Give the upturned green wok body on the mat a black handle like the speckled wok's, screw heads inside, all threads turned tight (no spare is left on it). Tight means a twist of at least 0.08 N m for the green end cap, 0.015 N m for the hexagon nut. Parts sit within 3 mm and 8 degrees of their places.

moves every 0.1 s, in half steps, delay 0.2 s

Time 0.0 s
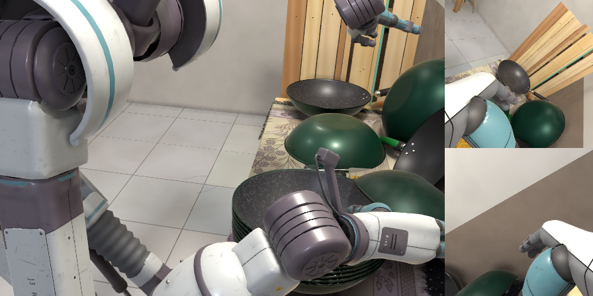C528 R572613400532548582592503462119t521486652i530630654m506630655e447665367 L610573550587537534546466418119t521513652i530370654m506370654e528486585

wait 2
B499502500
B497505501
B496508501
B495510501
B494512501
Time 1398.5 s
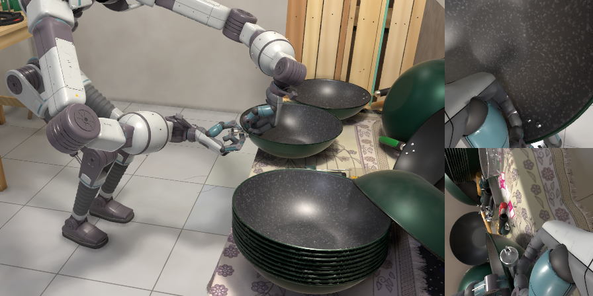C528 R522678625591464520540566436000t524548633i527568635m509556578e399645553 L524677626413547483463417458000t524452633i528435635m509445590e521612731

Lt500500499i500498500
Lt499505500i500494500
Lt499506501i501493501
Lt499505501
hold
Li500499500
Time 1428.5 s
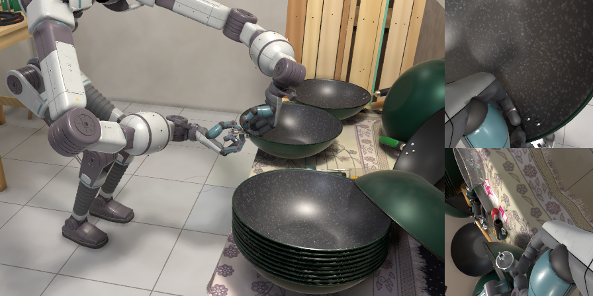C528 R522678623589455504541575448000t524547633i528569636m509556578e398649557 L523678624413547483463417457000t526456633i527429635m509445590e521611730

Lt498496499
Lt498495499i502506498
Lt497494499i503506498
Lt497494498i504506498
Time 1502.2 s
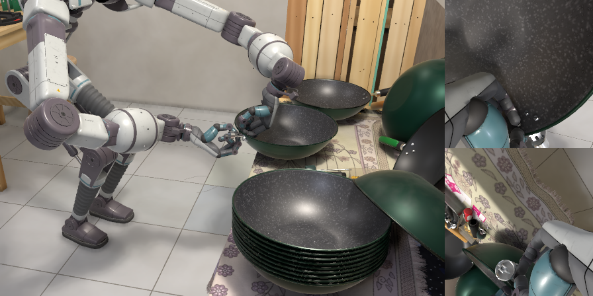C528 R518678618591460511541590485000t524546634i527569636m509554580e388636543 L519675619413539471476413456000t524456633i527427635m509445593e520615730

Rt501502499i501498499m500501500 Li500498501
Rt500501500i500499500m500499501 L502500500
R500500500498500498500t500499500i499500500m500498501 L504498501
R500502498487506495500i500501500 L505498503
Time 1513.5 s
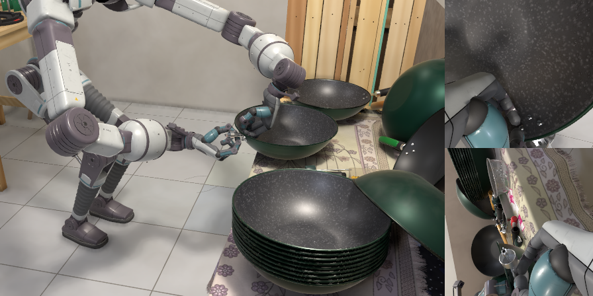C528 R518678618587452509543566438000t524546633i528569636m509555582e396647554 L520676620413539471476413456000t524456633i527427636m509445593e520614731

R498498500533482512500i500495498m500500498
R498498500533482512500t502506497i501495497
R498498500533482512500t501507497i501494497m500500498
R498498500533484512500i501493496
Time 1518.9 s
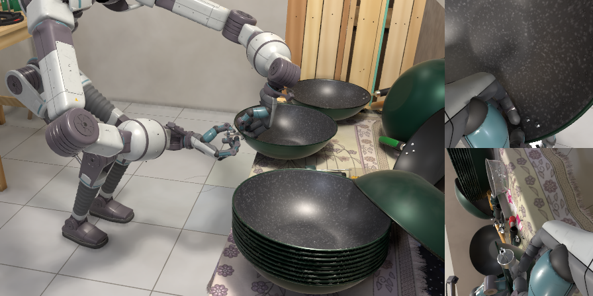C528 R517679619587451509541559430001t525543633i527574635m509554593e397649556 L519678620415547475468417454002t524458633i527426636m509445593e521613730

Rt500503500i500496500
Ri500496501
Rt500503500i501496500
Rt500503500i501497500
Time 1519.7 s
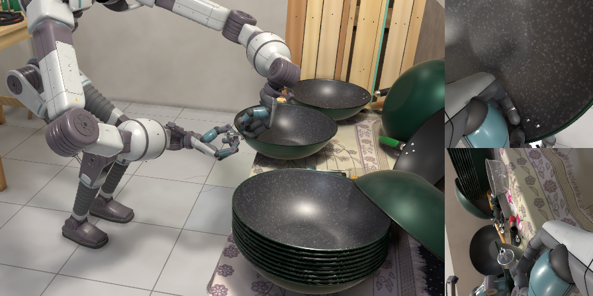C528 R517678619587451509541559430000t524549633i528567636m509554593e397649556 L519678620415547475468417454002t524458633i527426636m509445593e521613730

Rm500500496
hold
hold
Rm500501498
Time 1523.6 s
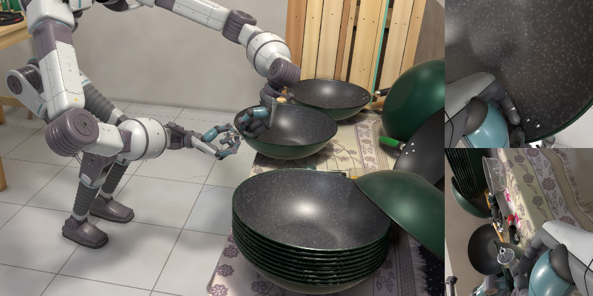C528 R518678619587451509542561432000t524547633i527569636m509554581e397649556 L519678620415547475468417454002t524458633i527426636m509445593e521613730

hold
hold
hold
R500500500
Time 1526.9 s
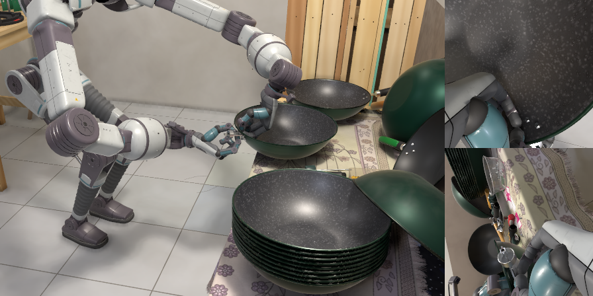C528 R518678619587451509542561432000t524547633i527569636m509555579e397649556 L519678621414544474470416455000t524456633i527433636m509445593e520614731

hold
Lm500500496
hold
Lm500500497
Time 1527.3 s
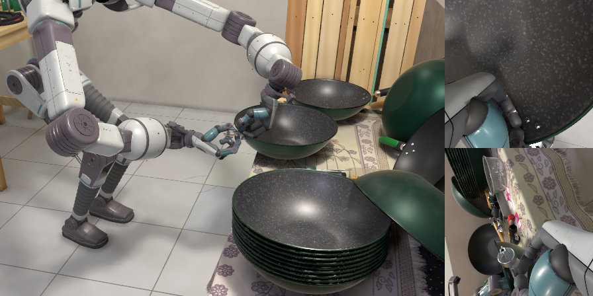C528 R518678619587451509542561432000t524547633i527569636m509555579e397649556 L519678620414544474470416455000t524455633i527432635m509446588e520614731

hold
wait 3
R500498500515494505500
R498498500529486511500
R498498500533482512500e484472471
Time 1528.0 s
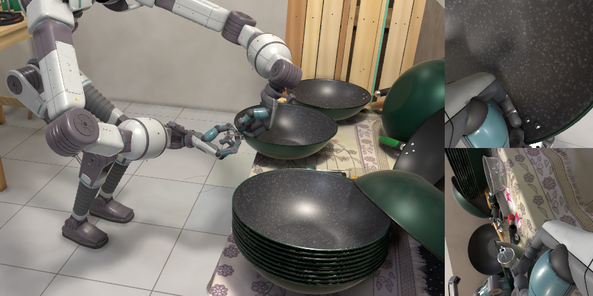C528 R518678619587452509542564436000t524547633i527569636m509555579e396648555 L519678620414544474470416455000t524455633i527432635m509446586e520614731

R498498500535482509500
R498498500535484509500
R498498500533484512500
R498498500533482512500
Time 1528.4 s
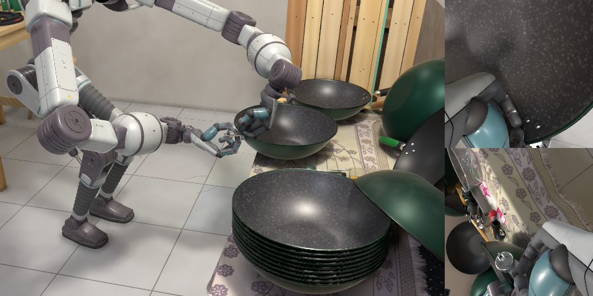C528 R518678620589456508543581460000t524547633i527569636m509555579e392643550 L519678620414544474470416455000t524455633i527432636m509446586e520614731

R498498500531482510500
R498498498520490506500
R500500498507496503500
R500500500
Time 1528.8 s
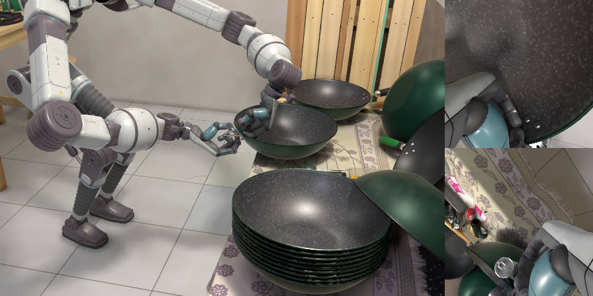C528 R518678620591460508541590484000t524547633i527570636m509555579e389639545 L519678620414544474470416455000t524455633i527432636m509446586e520614731

hold
hold
hold
hold
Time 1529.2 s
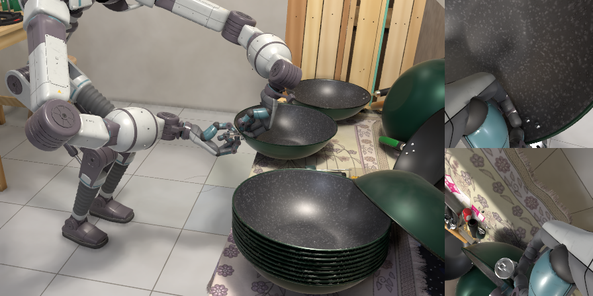C528 R518678620591460509541590483000t524547633i527570636m509555579e388638545 L519678620414544474470416455000t524455633i527432636m509446586e520614731

R498502498
hold
hold
R500500500
hold
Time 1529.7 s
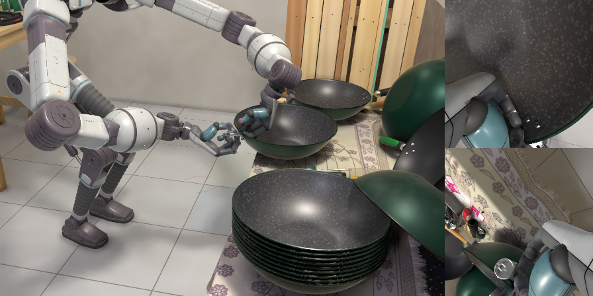C528 R518678620591460509541590483000t524547633i527569636m509555579e388638545 L519678620414544474470416455000t524455633i527432636m509446586e520614731

Rt501503499i501497499
Rt500501500i500499500
Rt500499500i500501500
hold
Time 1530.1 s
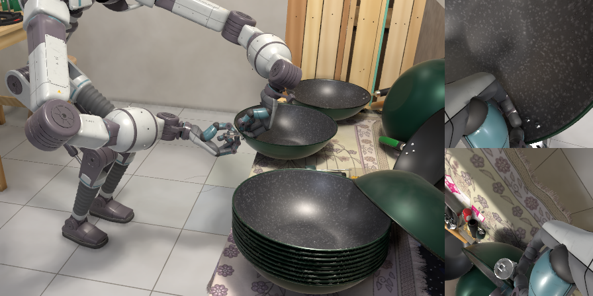C528 R518678620591460509541590483000t524547633i528569636m509555579e388638545 L519678620414544474470416455000t524455633i527432636m509446586e520614731

Rt500498500i500502500
Rt500497500i499504500m500499504
Rm500500507
Rm500501509
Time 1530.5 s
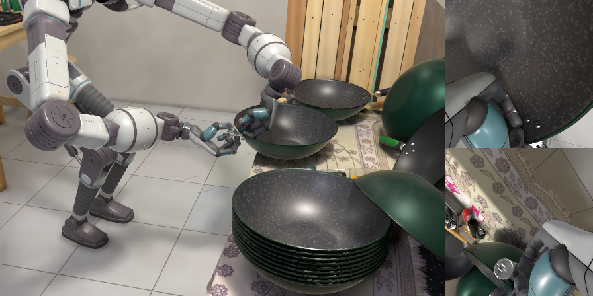C528 R518678620591460509541590483000t524546633i527571636m509555579e388638545 L519678620414544474470416455000t524455633i527432636m509446586e520614731

Rm500500508
Rm499500506
R500500500491504498500m499499504e509500502
R500502500478510494500i500499499
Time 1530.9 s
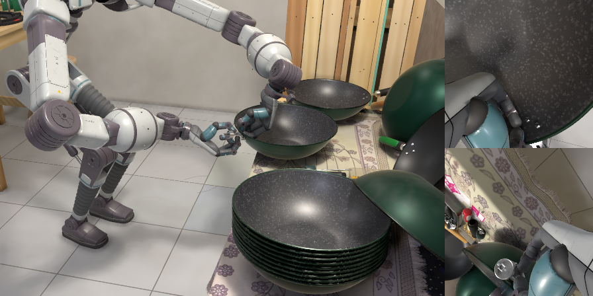C528 R518678620591460509541590483000t524544633i527574636m509555589e388638545 L519678620414544474470416455000t524455633i527432636m509446586e520614731

R500502500469514490500
R500502500467516488500
R500500498467518488500 L500500500
R500502502467518490500
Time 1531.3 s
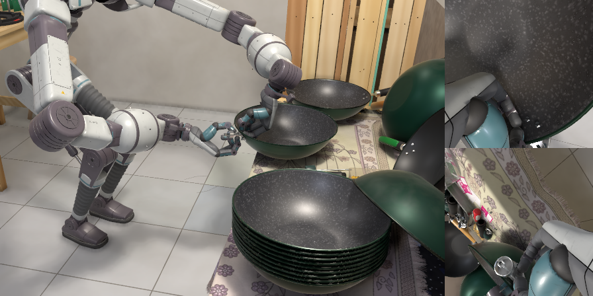C528 R518678619590458509543583465000t524544633i527573635m508554592e392642548 L519678620414544474470416455000t524454633i527432636m509446586e520614731

R500502500467518490500
R502500502467516488500e524522528
R502500500467516488500
R504500499467518488500
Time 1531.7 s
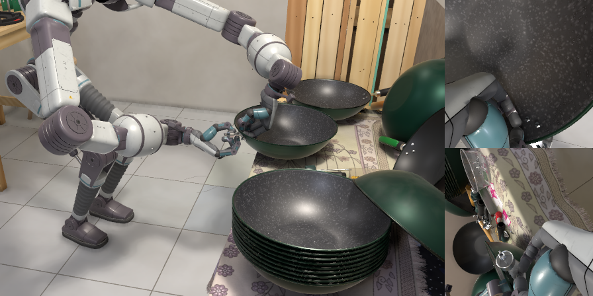C528 R517678619588453510542566438000t524544633i527573635m508554592e396647554 L519678620414544474470416455000t524454633i527432636m509446586e520614731

R502500500476514491500
R502500502489506496500
hold
hold
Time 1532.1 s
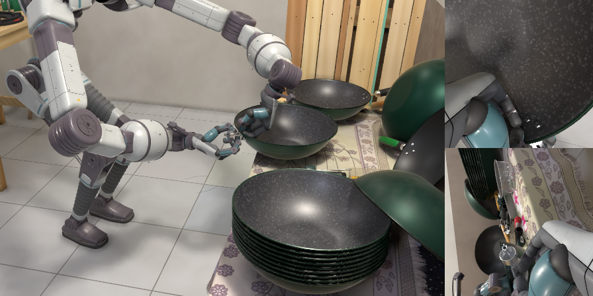C528 R518678619586450510539551424000t524544633i527573635m508554592e399650558 L519678620414544474470416455000t524454633i527432636m509446586e520614731

hold
Rt500503500i500497500
Rt500505500i501495500
hold
Rt500504500i500500501
R500500500t500499500i500499500
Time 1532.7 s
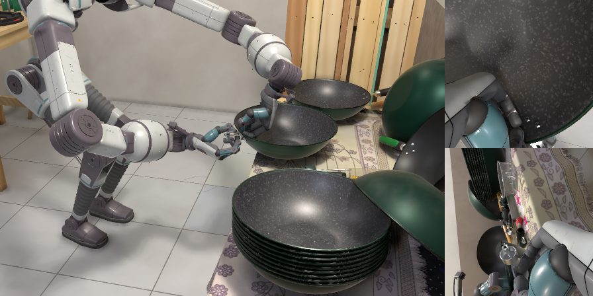C528 R518678619586450510539551424000t524547633i527570636m508554592e399651558 L519678620414544474470416455000t524454633i527432636m509446586e520614731

R500500500502498500500t500501498i500497498m500500499
R500500500513494504500t501503497i501494496m501500496
R500498500526488509500t501505497i501493496
R498498500533484510500i501494497m500500496e486476470
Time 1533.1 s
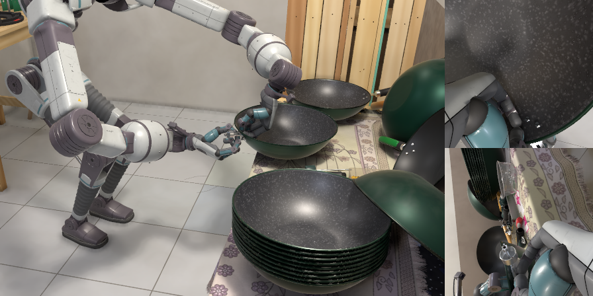C528 R518678619586450510540555427000t524547633i527570635m508554591e398650558 L519678620414544474470416455000t524454633i527432636m509446586e520614731

R498498500533482510500m500500496
R498498500533482512500m500500496
R498498500533484512500m500500496
R498498500533484512500
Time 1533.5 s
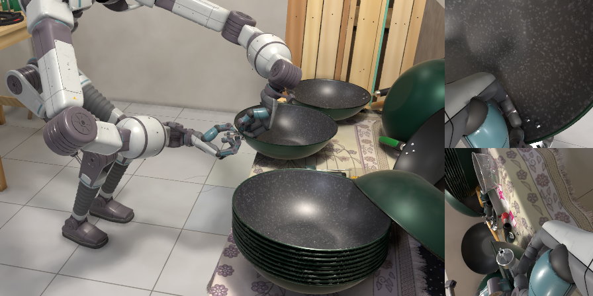C528 R518678619588453509543571445000t524547633i527570635m509554586e395645552 L519678620414544474470416455000t524454633i527432636m509446586e520614731

R498498500533482512500m500500496
R498500498533482512500
R498500500531484510500
R498498498520490506500t501506497m500501498
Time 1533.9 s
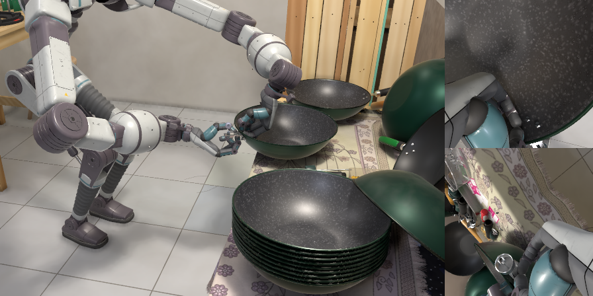C528 R518678620591459509542587474000t524547633i527570635m509554581e390640546 L519678620414544474470416455000t524454633i527432636m509446586e520614731

hold
Rm500502498
Ri501495498m500501499
Rt500502500
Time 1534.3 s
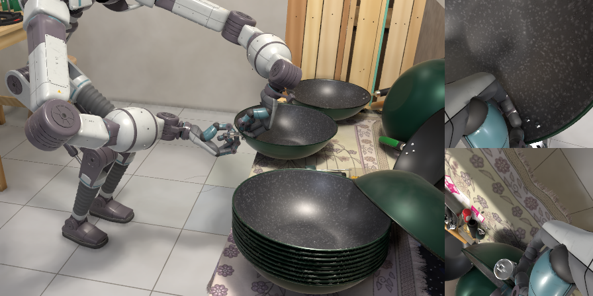C528 R518678619591461509540590484000t525551631i527568635m509555579e388638544 L519678620414544474470416455000t524454633i527432636m509446586e520614731

Rt500500501i501497499m500499503
Rt500495502i500502500m500498509
Rt499493502i499505501m500499509
Rt499493501i499505500m500500508
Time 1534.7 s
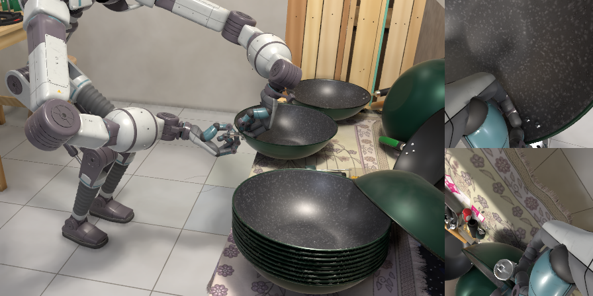C528 R518678619591461509540590483000t525551632i528568635m509555580e388638544 L519678620414544474470416455000t524454633i527432636m509446586e520614731

Rm500500507
R500502500m500500503
Rm500500503
R500502500498500498500
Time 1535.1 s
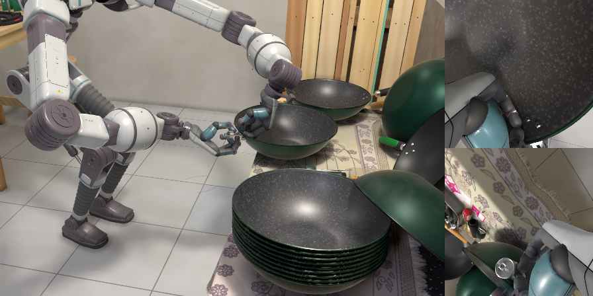C528 R518678619591461509540590483000t524544633i527573635m509554591e388638544 L519678620414544474470416455000t524454633i527432636m509446586e520614731

R500502500487506495500
R500502500474514491500e520518518
R500502500467516490500
R500500500465518491500
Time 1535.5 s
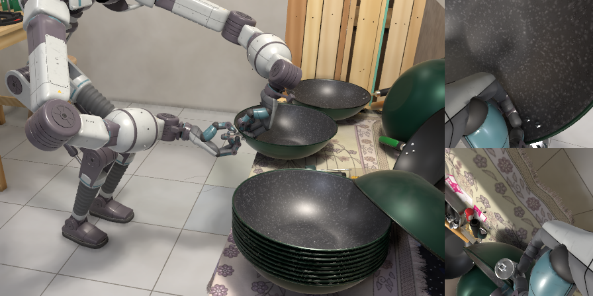C528 R518678619591459509542587476000t524543633i527573635m509554593e390640546 L519678620414544474470416455000t524454633i527432636m509446586e520614731

R500502500467518488500 Li501503498
R500502502467516488500
R502502500467518488500
R502500500467518488500
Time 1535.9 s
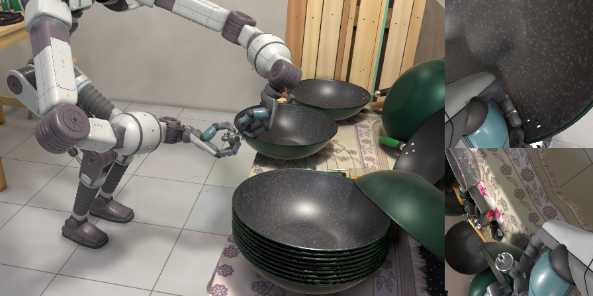C528 R518678619589455509543575450000t524543633i527573635m509554593e394645552 L519678620414544474470416455000t524454633i528432635m509446586e520614731

R504500501467518488500
R504500499469516490500e523516524
R502500500482510493500
hold
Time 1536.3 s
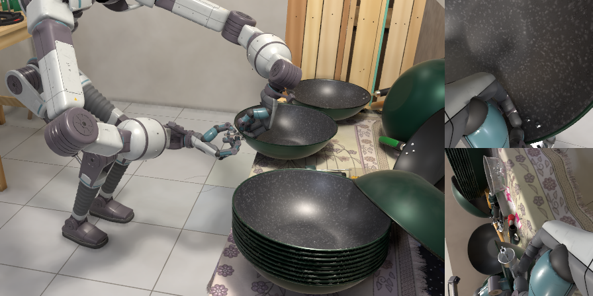C528 R518678619586450511540553425000t524543633i527573635m509554593e399650558 L519678620414544474470416455000t524454633i528432635m509446586e520614731

hold
R500500502500500500500
hold
R500500500
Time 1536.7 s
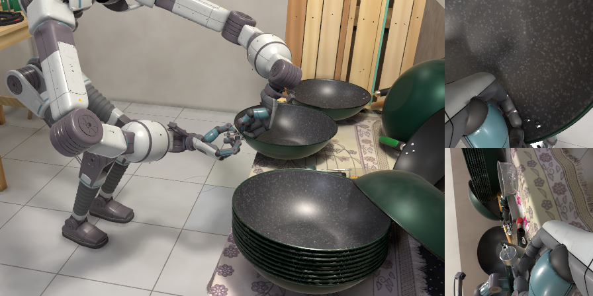C528 R518678619586449510539551423000t524543633i527573635m509554593e399650558 L519678620414544474470416455000t524454633i528432635m509446586e520614731

R502498498
hold
hold
hold
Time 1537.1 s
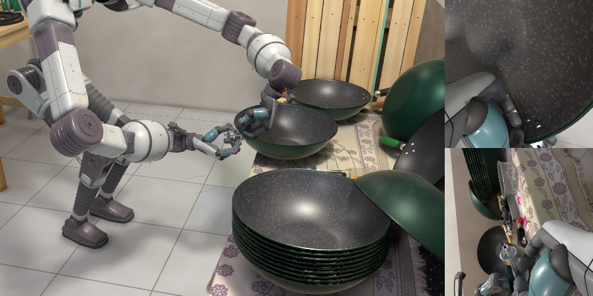C528 R518678619586450510539551423000t524543633i527573635m509554593e399650558 L519678620414544474470416455000t524454633i528432635m509446586e520614731

Rt500503500i500497500
Rt500505500i500495500
hold
Rt500504500i500495500
Rt500498501i500499500
Rt501500499i501498498m500500499
Rt501503498i501496497m500500496
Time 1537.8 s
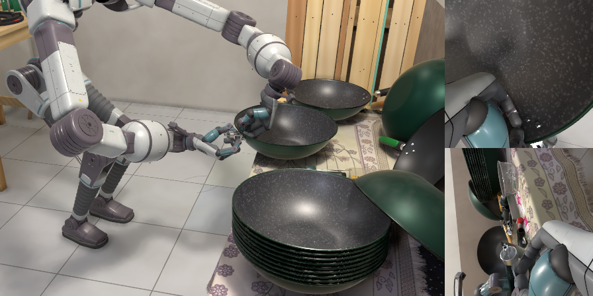C528 R518678619586450510539551423000t524547633i527570636m509554593e399650558 L519678620414544474470416455000t524454633i528432635m509446586e520614731

Rt501505497i501495497
Rm500500496
Ri501494497m500500496
Rm500500496
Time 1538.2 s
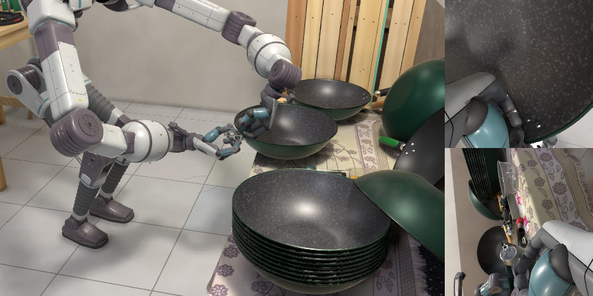C528 R518678619586449511539551423000t524547633i527570635m509554589e399650558 L519678620414544474470416455000t524455633i528432635m509446586e520614731

Rm500500496
Rm500500496
hold
Rm500500496
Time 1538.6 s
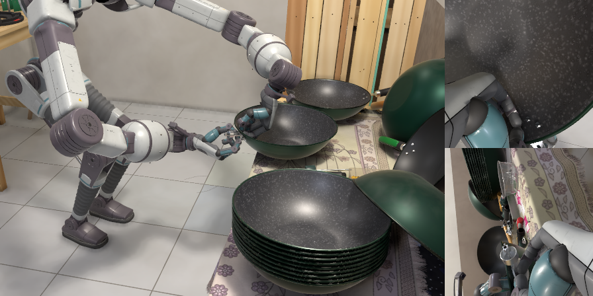C528 R518678619586449511539551423000t524547633i527570635m509554584e399650558 L519678620414544474470416455000t524455633i528432635m509446586e520614731

hold
hold
R498500502513492505500m500501498
R498500502528486509500
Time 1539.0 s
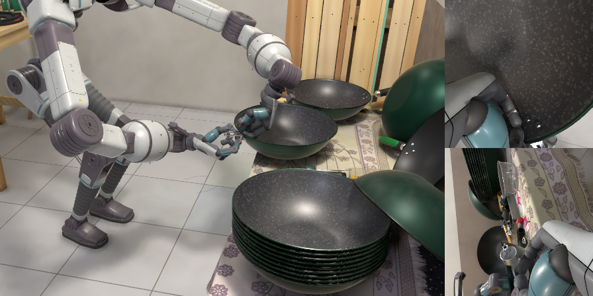C528 R518678619586449511539551423000t524547633i527570635m509554580e399650558 L519678620414544474470416455000t524455633i528432635m509446586e520614731

R498498500535484509500
R498498500533484512500
R498498500533482512500
R498498500533482512500e484470469
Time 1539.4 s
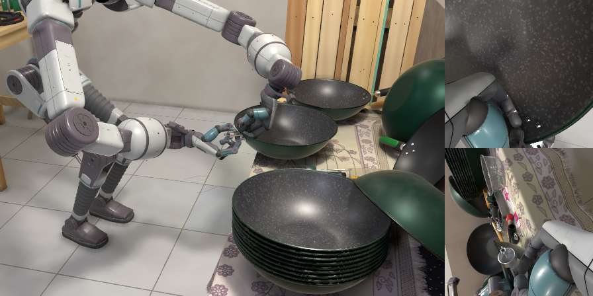C528 R518678619587452509543567439000t524547633i527570635m509555578e395647553 L519678620414544474470416455000t524455633i528432635m509446586e520614731

R498498500533484512500
R498498500533484510500
R498498500533482510500 Lt501497499i500502499
R498498500531484510500
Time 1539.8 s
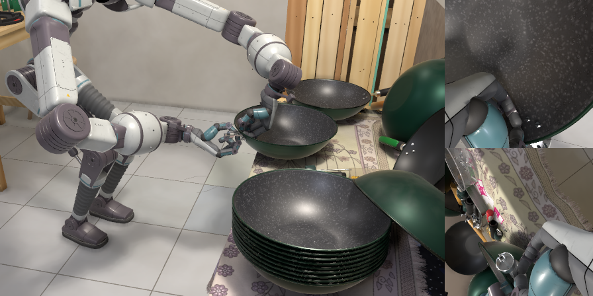C528 R518678619590457508543583464000t524547633i527570635m509555578e391641548 L519678620414544474470416455000t524455633i528432635m509446586e520614731

R500498498520490506500
hold
hold
R500500500
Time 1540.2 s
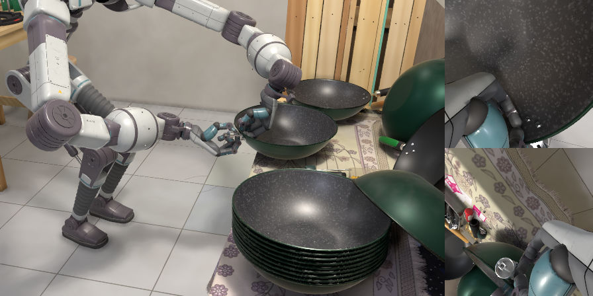C528 R518678619591460509541590484000t524547633i527570635m509555578e389638544 L519678620414544474470416455000t524454633i528432635m509446586e520614731

Rt500503499i501496498
Rt500501499i500499499
Rt500499500i500501500
hold
Rt500498500i500501500
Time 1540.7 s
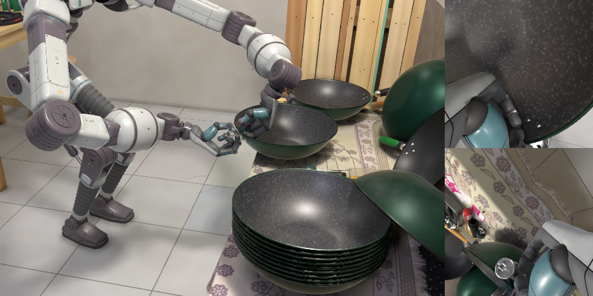C528 R518678619591460509541590483000t524547633i527570635m509555578e389638544 L519678620414544474470416455000t524454633i528432635m509446586e520614731

Rt500497500i500503500m500499504
Rm500500507
Rm500500507
R500500500498500500500m500500508
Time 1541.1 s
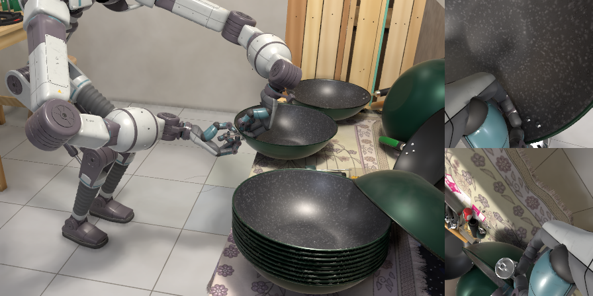C528 R518678619591460509541590483000t524544633i527572635m509555580e389638544 L519678620414544474470416455000t524454633i528432635m509446586e520614731

R500502498485506497500m500500507
R498502498472514491500t500500501m500499506e518516519
R498502500467516488500
R502500502467516488500
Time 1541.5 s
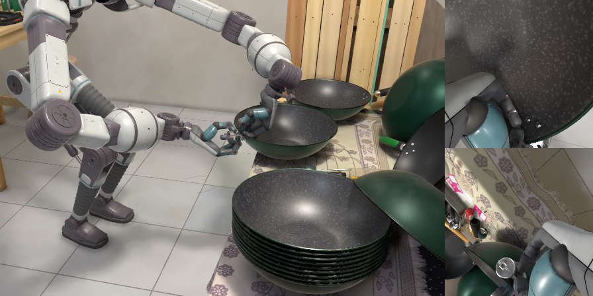C528 R518678619591460509542588475000t524543633i527573635m509555590e390639546 L519678620414544474470416455000t524454633i528432635m509446586e520614731

R500504500467518490500
R500502500467518488500
R502502500467518488500
R504500501467518488500
